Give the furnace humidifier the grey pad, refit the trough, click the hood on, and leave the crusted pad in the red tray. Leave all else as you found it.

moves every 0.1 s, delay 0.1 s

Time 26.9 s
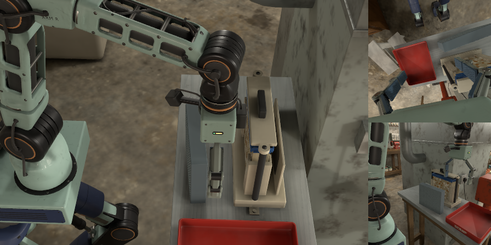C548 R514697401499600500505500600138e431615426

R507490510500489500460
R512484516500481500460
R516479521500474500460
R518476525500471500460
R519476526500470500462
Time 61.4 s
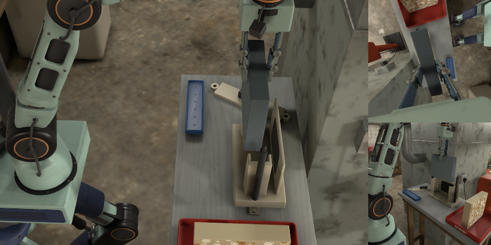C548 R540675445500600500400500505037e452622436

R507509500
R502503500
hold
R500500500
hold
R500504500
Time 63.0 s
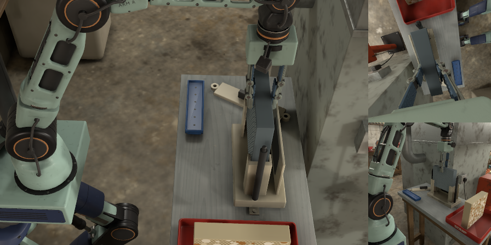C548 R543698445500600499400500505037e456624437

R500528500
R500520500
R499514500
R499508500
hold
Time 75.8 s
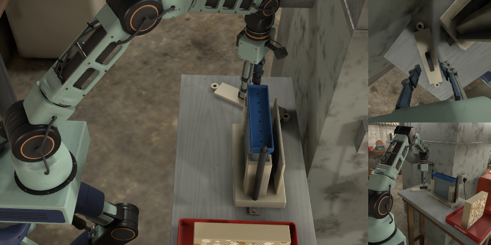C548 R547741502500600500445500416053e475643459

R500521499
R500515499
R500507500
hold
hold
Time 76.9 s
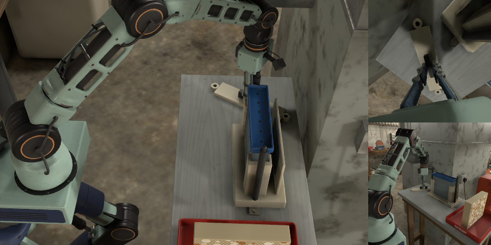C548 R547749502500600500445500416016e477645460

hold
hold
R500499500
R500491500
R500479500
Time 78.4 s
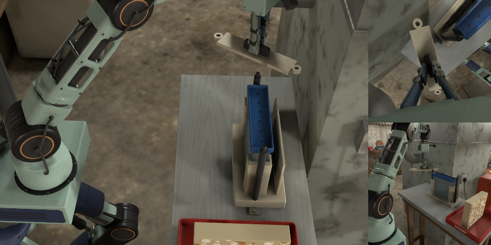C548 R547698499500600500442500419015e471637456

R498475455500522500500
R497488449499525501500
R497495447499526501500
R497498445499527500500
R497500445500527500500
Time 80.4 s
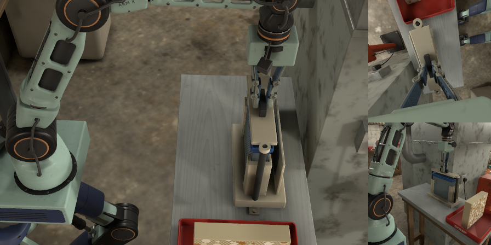C548 R543695444500600500400500504015e456624437

R500514500
R501518500
hold
hold
R501513500
R501507500
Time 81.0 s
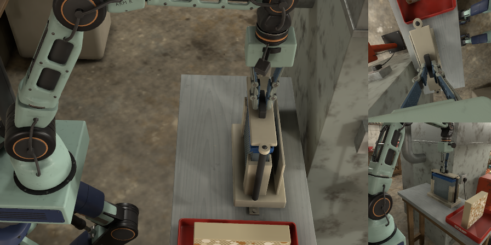C548 R543696444501600500400501505015e455623437

R501502500
R500498500
R500497500
hold
hold
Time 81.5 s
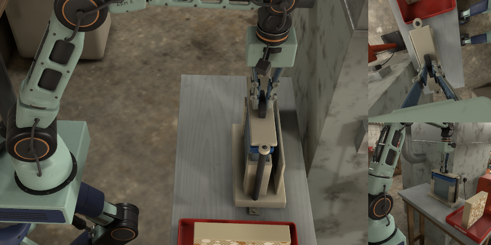C548 R543696444500600500400500505015e455623437

R500497500500500501540
R500497500500500501540
R500500500500500501540
R501501500500500500540
R500500500500500500528
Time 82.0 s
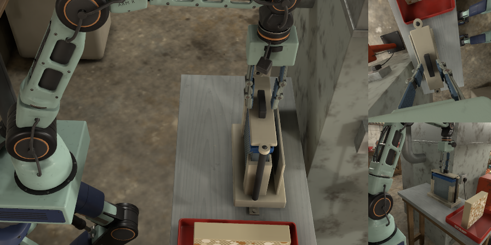C548 R543695444500600500400500505049e456623437

hold
hold
hold
R500496500
R500488500
R499478500
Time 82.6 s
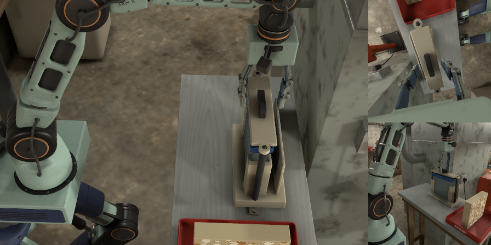C548 R543694444500600500400500505070e456624437

R498468500
R491465499
R480471497
R468481496
R458489496
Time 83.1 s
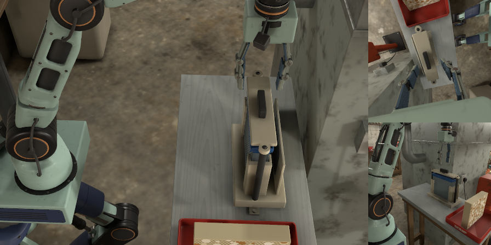C548 R539679444500600500400500505070e452622436

R453494495
R452495494
R453496494
R454496495
R462496496
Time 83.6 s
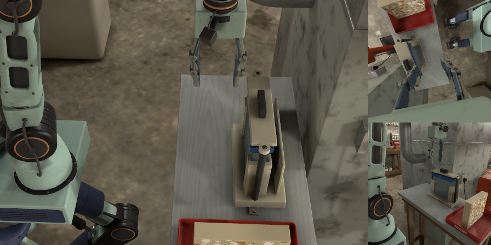C548 R514675441501600500400501505070e427614432

R473497497
R484499498
hold
hold
hold
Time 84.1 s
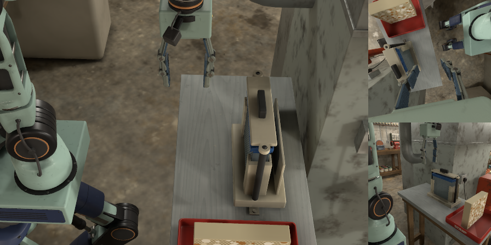C548 R501674440500600500400500505070e414614429

hold
hold
hold
hold
hold
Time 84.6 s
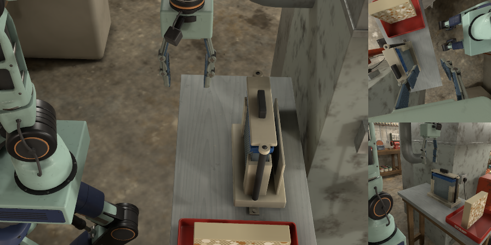C548 R501674440500600500400500505070e415614429

hold
hold
hold
hold
hold
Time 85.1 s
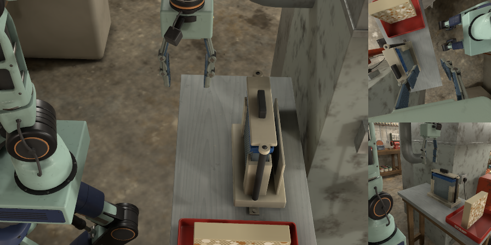C548 R501674440500600500400500505070e415614429

done
